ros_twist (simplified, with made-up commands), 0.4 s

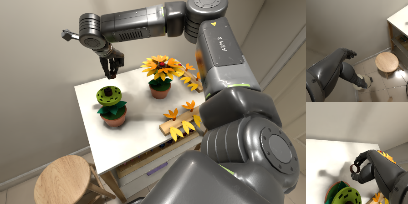R 534 -309 985, -5 10 -99, 52 -85 -11, 32, tips 15 25 124, 24 72 125, 7 71 125, -10 41 63, -22 39 57. L 416 260 1095, 0 -1 -100, -99 17 0, 96, tips 15 12 123, 21 -106 124, 4 -106 125, -13 -107 122, -28 -104 102. Base. Head -47 46. Camera 73 -59 1365, 44 -51 -74, -73 -69 4

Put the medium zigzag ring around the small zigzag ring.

right_twist: {linear: {x: -0.131, y: 0.120, z: 0.115}, angular: {x: 0.00, y: 0.00, z: 0.00}}
right_gripper: {position: 0.029}
right_thumb: {thumb_x: 0.000, thumb_y: 0.000, thumb_z: 0.000}
right_index: {index_x: 0.000, index_y: 0.000, index_z: 0.000}
right_middle: {middle_x: 0.000, middle_y: 0.000, middle_z: 0.000}
right_ring: {ring_x: 0.000, ring_y: 0.000, ring_z: 0.000}
right_little: {little_x: 0.000, little_y: 0.003, little_z: -0.002}
left_twist: {linear: {x: -0.001, y: 0.001, z: 0.000}, angular: {x: 0.00, y: 0.00, z: 0.00}}
left_gripper: {position: 0.096}
left_thumb: {thumb_x: 0.000, thumb_y: 0.000, thumb_z: 0.000}
left_index: {index_x: 0.000, index_y: 0.000, index_z: 0.000}
left_middle: {middle_x: 0.000, middle_y: 0.000, middle_z: 0.000}
left_ring: {ring_x: 0.000, ring_y: 0.000, ring_z: 0.000}
left_little: {little_x: 0.000, little_y: 0.000, little_z: 0.000}
cmd_vel: {linear: {x: 0.000, y: 0.000}, angular: {z: 0.000}}
head: {pan: 0.00, tilt: 0.00}
